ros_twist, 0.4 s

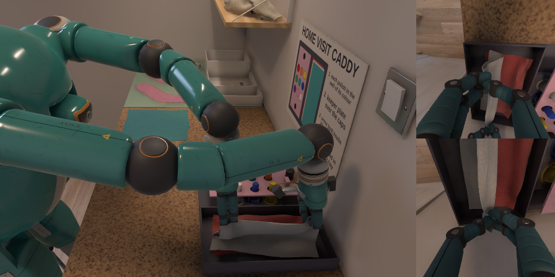R 711 -198 864, 21 8 -97, 1 100 8, 0, tips 0 4 141, 12 13 145, -12 16 145. L 517 -203 883, 11 -16 -98, 2 99 -16, 0, tips 0 1 140, 12 2 141, -12 8 142. Base. Camera 430 -726 1411, 6 85 -52, 100 -5 3

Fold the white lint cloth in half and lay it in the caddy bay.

right_twist: {linear: {x: 0.000, y: 0.028, z: -0.028}, angular: {x: -0.02, y: 0.01, z: -0.02}}
right_gripper: {position: 0.000}
right_thumb: {thumb_x: 0.000, thumb_y: 0.000, thumb_z: 0.000}
right_index: {index_x: 0.000, index_y: 0.000, index_z: 0.000}
right_middle: {middle_x: 0.000, middle_y: 0.000, middle_z: 0.000}
left_twist: {linear: {x: 0.002, y: 0.046, z: -0.039}, angular: {x: 0.09, y: 0.01, z: -0.02}}
left_gripper: {position: 0.000}
left_thumb: {thumb_x: 0.000, thumb_y: 0.000, thumb_z: 0.000}
left_index: {index_x: 0.000, index_y: 0.000, index_z: 0.000}
left_middle: {middle_x: 0.000, middle_y: 0.000, middle_z: 0.000}
cmd_vel: {linear: {x: 0.000, y: 0.000}, angular: {z: 0.000}}
